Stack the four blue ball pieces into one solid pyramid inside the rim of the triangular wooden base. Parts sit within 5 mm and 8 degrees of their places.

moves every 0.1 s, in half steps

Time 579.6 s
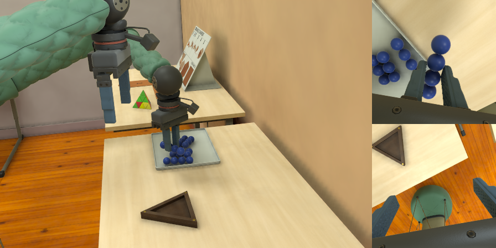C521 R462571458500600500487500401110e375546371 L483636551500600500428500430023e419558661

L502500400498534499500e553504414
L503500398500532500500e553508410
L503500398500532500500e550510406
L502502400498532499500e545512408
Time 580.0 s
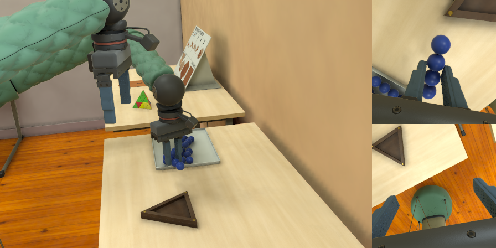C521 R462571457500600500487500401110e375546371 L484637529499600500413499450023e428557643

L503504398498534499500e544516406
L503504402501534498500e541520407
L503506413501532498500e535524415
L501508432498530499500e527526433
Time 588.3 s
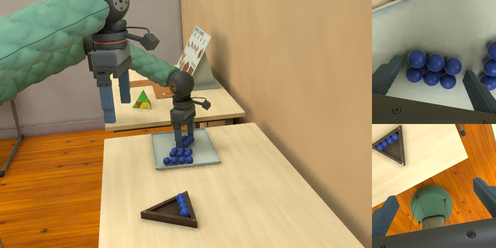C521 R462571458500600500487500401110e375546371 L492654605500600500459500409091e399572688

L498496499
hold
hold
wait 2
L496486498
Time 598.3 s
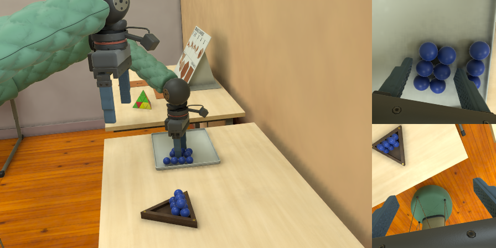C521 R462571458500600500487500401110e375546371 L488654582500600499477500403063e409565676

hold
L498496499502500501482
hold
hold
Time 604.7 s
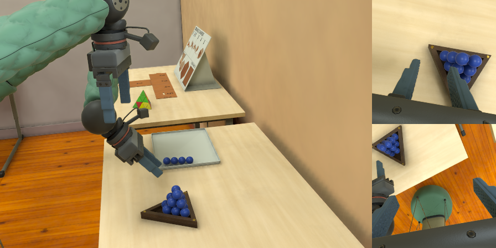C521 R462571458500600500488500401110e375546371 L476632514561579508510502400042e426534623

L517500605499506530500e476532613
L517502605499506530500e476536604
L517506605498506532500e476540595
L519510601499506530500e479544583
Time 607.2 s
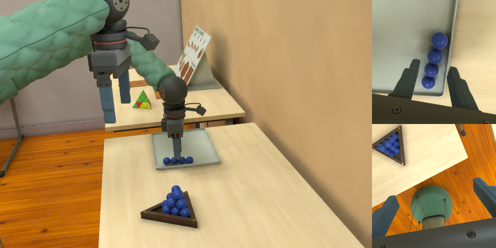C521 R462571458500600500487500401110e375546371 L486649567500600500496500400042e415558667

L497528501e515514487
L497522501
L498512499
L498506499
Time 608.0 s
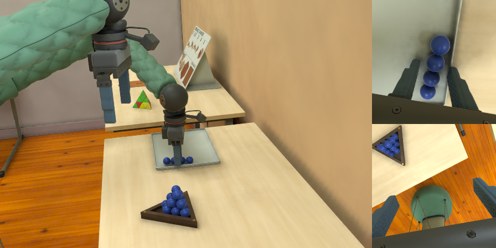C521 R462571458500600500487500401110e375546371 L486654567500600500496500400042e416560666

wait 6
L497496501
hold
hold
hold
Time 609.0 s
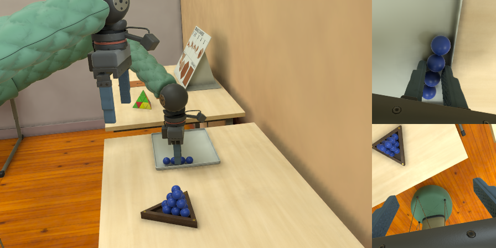C521 R462571458500600500487500401110e375546371 L486654567500600500496500400024e416560666

L498486499
L496474498501500498500
L495454496501500494500
L497436488501498489500e495474491
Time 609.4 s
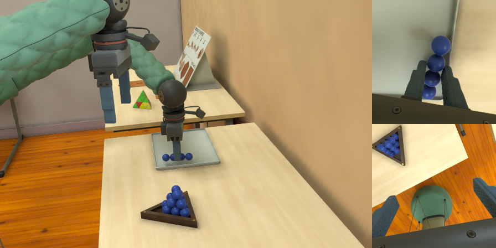C521 R462571458500600500487500401110e375546371 L486649567502600500496500400024e414558667

L494428464501496483500e502462477
L489434438501494478500e512460459
L488448417501494478500e522460444
L486460407501494478500e528462431
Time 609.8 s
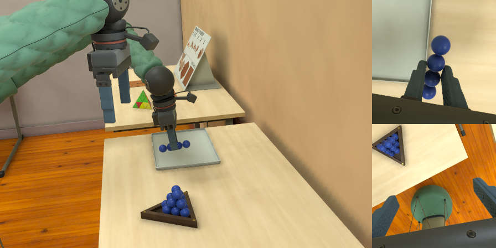C521 R462571458500600500487500401110e375546371 L484636555516599501500501400024e415548661

L485470400500494476500e532464422
L484478402500494476500e533472418
L482484401500494476500e535474410
L484488402500494476500e533474405
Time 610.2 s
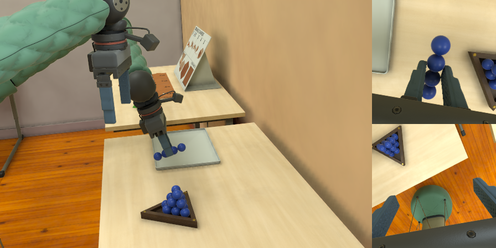C521 R462571458500600500487500401110e375546371 L481631534533594504505502400024e420540644

L483492399500494476500e534476394
L484496402502494477500e531482391
L486500403500496476500e530488388
L485504405499496478500e526492386
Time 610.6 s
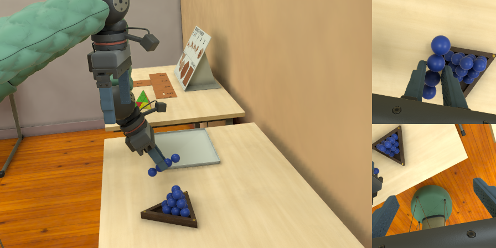C521 R462571457500600500487500401110e375546371 L478631511549587506510502401024e426533621

L487506419499494478500
L488508435499494478500
L491506454500496480500
L494504475500498487500
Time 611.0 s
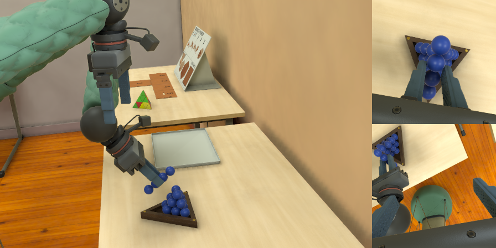C521 R462571457500600500487500401110e375546371 L476633496562578509514500401024e428531603

L496500489499498493500
Le504504482
hold
hold
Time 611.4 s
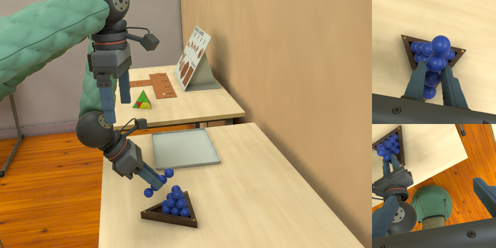C521 R462571457500600500487500401110e375546371 L476633494564576510515500401024e428530600

L497498501
hold
L498498504
hold
L498498504
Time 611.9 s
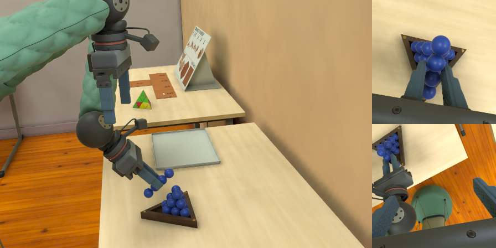C521 R462571457500600500487500401110e375546371 L476633494564576509515500401024e428531600

hold
hold
hold
L501504503503500493500
L504512502503500484500
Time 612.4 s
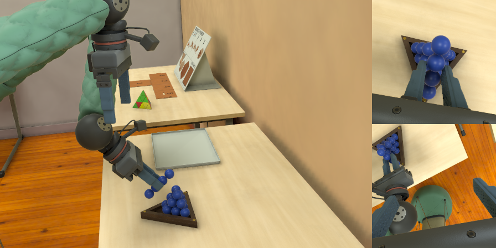C521 R462571457500600500487500401110e375546371 L476635494567573510515500401024e429531599

L505520503504500478500
L509524504504500473500
L507524503503500475500
L507522503502500481500e511520461
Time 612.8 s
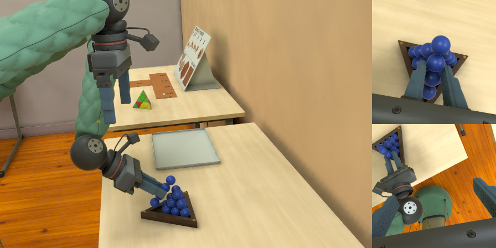C521 R462571457500600500487500401110e375546371 L478640495579560512515500401024e430533592

L505518503501500489500e511518472
L503512503
L502508505
L501504503500500500512
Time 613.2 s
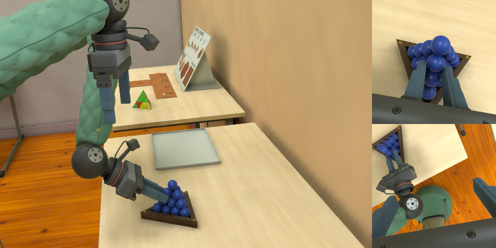C521 R462571457500600500487500401110e375546371 L480643495581558512515500401024e431534589

hold
hold
hold
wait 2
L493490501
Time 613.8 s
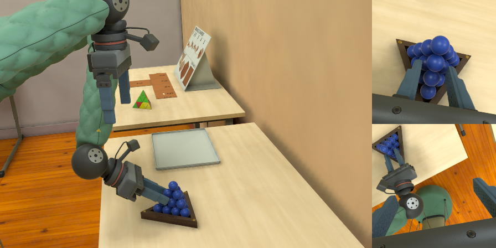C521 R462571457500600500487500401110e375546371 L480644495581558512515500401036e431535589

L482482501500500500540
L468468498500500500540
L456456495500500500540e487478494
L446444493500500500540e480468491
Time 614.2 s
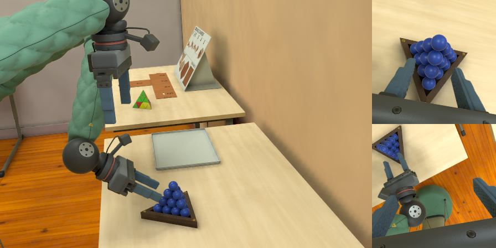C521 R462571457500600500487500401110e375546371 L473638494581558512515500401065e429530589

L442440493500500500525e479468493
L442442493e480470495
L451452497e485478495
L464466497
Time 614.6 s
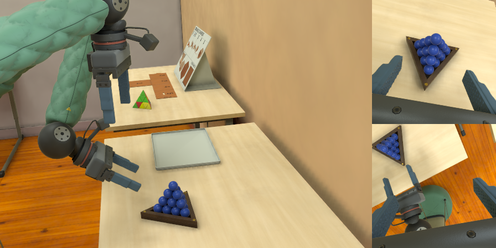C521 R462571457500600500487500401110e375546371 L462626492581558512515500401090e423522589

L478478499
L491488500
hold
hold
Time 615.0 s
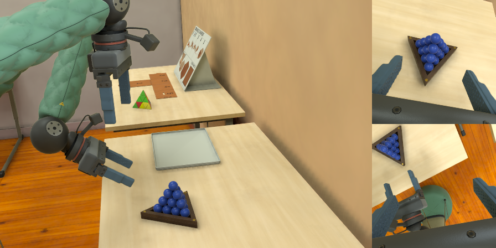C521 R462571457500600500487500401110e376546371 L459624492581558512515500401090e422520589

L497498503
hold
hold
hold
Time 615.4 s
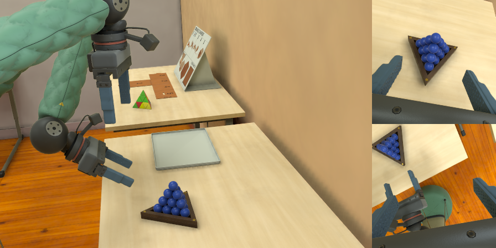C521 R462571457500600500487500401110e376546371 L459624492581558512515500401090e422520589

hold
hold
hold
hold
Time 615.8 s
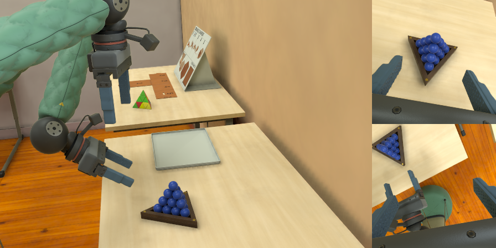C521 R462571457500600500487500401110e376546371 L459624492581558512515500401090e422520589

hold
hold
hold
hold
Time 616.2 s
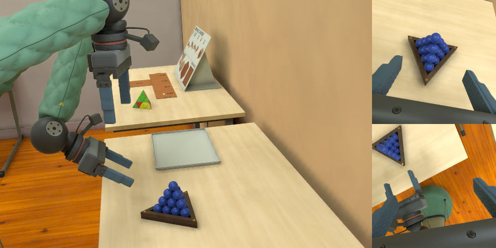C521 R462571457500600500487500401110e376546371 L459624492581558512515500401090e422520589

done
